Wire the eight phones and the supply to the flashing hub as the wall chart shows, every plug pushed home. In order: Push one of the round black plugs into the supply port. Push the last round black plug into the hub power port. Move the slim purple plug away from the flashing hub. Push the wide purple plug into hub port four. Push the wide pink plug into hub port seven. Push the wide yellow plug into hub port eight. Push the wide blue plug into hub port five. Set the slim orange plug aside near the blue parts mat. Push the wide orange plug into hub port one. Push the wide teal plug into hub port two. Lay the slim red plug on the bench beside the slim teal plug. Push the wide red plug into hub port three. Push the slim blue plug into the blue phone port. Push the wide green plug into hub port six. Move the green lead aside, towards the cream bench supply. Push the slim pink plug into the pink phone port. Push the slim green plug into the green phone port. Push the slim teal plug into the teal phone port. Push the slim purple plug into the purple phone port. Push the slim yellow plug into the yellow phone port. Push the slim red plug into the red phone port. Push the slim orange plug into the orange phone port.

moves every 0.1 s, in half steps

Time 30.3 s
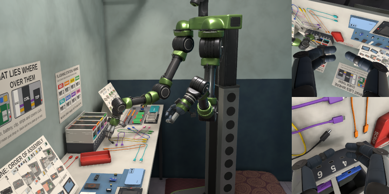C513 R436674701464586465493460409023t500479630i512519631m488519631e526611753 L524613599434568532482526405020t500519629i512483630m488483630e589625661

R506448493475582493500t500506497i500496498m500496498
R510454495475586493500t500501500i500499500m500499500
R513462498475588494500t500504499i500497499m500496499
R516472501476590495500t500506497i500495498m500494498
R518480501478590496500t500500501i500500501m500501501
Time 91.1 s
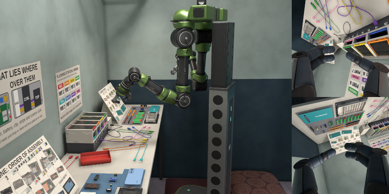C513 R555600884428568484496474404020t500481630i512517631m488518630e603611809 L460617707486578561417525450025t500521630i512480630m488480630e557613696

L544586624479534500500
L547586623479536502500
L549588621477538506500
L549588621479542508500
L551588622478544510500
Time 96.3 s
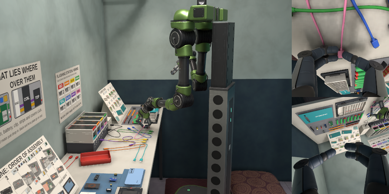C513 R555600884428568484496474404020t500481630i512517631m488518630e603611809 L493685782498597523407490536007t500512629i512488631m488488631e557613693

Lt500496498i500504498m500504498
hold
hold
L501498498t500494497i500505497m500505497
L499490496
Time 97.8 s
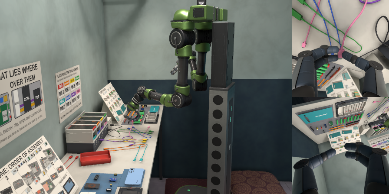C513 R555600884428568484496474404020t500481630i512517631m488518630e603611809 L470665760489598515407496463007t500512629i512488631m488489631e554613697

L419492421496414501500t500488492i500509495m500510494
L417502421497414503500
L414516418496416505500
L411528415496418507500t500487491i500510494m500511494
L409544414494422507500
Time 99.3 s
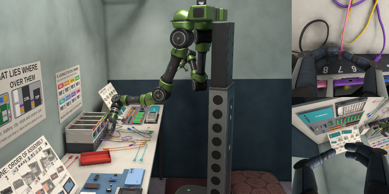C513 R555600884428568484496474404020t500481630i512517631m488518630e603611809 L435677728478597492489490401007t500512629i512488631m488488631e524606711

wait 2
L494502500
L487502500
L484500499
L484500499
L485500500
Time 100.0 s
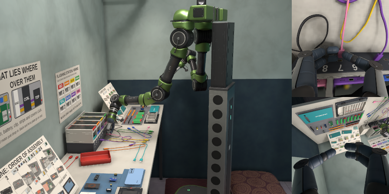C513 R555600884428568484496474404020t500481630i512517631m488518630e603611809 L433677728478597492489490401007t500512629i512488631m488488631e522605712

L487500500
L492502500
L492500500
L494500500
L494500500
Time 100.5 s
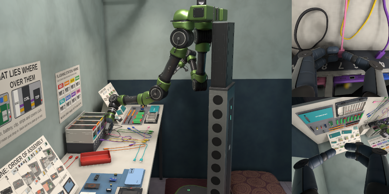C513 R555600884428568484496474404020t500481630i512517631m488518630e603611809 L431677728478597492489490401007t500512629i512488631m488488631e520604713

hold
hold
hold
L492500500
L489500501
L485498502
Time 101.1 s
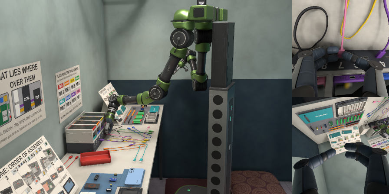C513 R555600884428568484496474404020t500481630i512517631m488518630e603611809 L430677728479597492489489401007t500512629i512488631m488488631e519603713

L483498501
L481500501
L483500501
hold
hold
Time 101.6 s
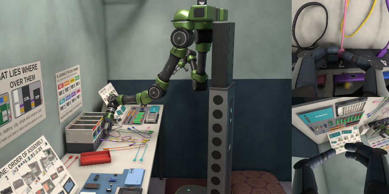C513 R555600884428568484496474404020t500481630i512517631m488518630e603611809 L429677728479597492489489401007t500512629i512488631m488488631e517602714

L485500500501500502500
L487500500
L494500500i500513492m500514492
L498500499
L500502500
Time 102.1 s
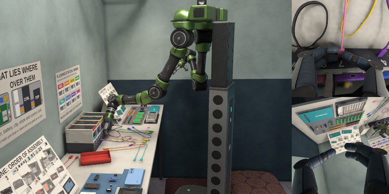C513 R555600884428568484496474404020t500481630i512517631m488518630e603611809 L429677728478597492489490401007t500512629i512488631m488488631e518603714

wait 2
Lt500487491i500510494m500511494
Lt500495497i500504498m500504498
Lt500501500i500499500m500499500
Lt500502500i500498500m500498500
Lt500504500i500496500m500496500
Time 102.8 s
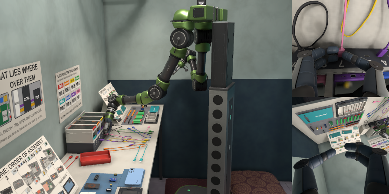C513 R555600884428568484496474404020t500481630i512517631m488518630e603611809 L429677728478597492489490401008t500513629i512488631m488488631e518603714

Lt500505500i500495500m500494500
Lt500507500i500493500m500490500
Li500495500m500490500
Lm500491501
hold
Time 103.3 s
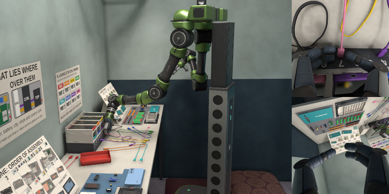C513 R555600884428568484496474404020t500481630i512517631m488518630e603611809 L429677728478597492489490401024t500520629i512480631m488479630e518603713

L501498498
L506488500
L513474500
L516460501t500500501m500500501
L521456498502496501500m500503500
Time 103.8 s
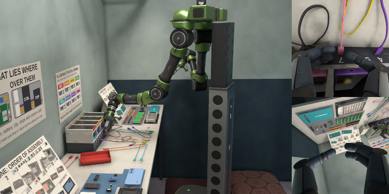C513 R555600884428568484496474404020t500481630i512517631m488518630e603611809 L430673728478597492489490401026t500521629i512480631m488476631e521604713

L537470494512474508500m500504500
L557490490525450514500
L569506485536432519500
L574510483540424520500
L577514481539418518500
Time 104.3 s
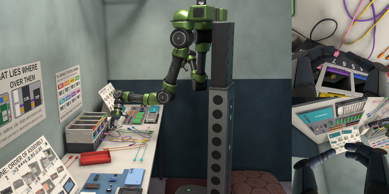C513 R555600884428568484496474404020t500481630i512517631m488518630e603611809 L442670727468595501526510404024t500521630i512480631m488480631e533609706

L574514483537416515500
L572514482536416511500
L570514481535416508500
L568514481534414504500
L566514482533412502500
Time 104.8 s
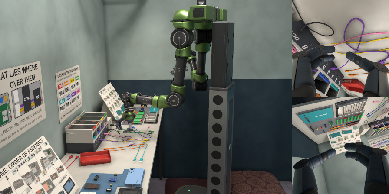C513 R555600884428568484496474404020t500481630i512517631m488518630e603611809 L458672723458591502576537446024t500521630i512480631m488480631e548612699

L563512483530412497500
L561510483529412492500
L560508482527412487500
L557508484525412485500
L555506485523412480500
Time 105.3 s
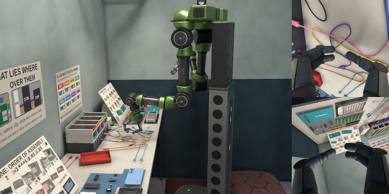C513 R555600884428568484496474404020t500481630i512517631m488518630e603611809 L471674720464593495592536515024t500521630i512480631m488480631e558613695

L555504485521412477500
L553502484519414472500
L553502484517414470500
L550500486518416468500
L548500487517416465500
